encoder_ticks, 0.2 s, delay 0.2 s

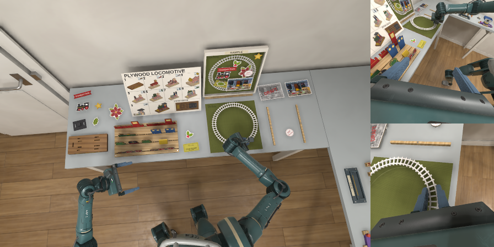R joints 26 64 -36 97 -151 100 109, 414 -541 46, 1 -63 -78, -100 -2 0, 22. L joints 52 33 -31 97 -78 87 -45, 468 79 256, -7 -83 -55, -100 10 -1, 110. Torso joints 385. Base. Camera 274 -108 1398, 27 -12 -96, -42 -91 -1
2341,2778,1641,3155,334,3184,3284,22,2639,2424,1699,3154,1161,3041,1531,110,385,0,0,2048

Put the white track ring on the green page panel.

2361,2783,1612,3154,344,3178,3297,16,2639,2424,1699,3154,1161,3041,1531,110,385,0,0,2048
